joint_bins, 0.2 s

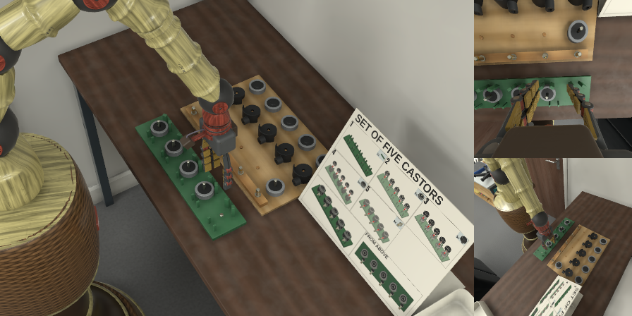R joints -3 16 38 100 1 26 -16, 521 25 91, 0 0 -100, 31 -95 0, 64. Torso joints 259. Base. Camera 314 -1071 1491, 14 62 -77, 97 -23 -1

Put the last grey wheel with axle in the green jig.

131 144 120 106 128 141 125 123 128 128 128 128
